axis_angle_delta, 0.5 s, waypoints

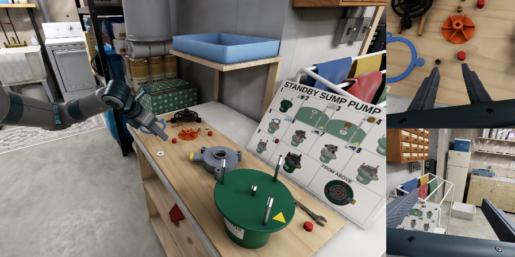R 520 -381 537, 98 19 -7, 18 -98 -3, 128. L 539 375 59, 54 16 -82, 28 -96 0, 46. Base. Camera 298 -293 491, 44 74 -50, 86 -52 -1

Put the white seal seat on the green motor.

right position: 0.0 0.0 0.0
left position: -1.8 -3.7 2.1; rotation: -0.01 0.01 -1.00 27.8
base: 0.0 0.0 0.0
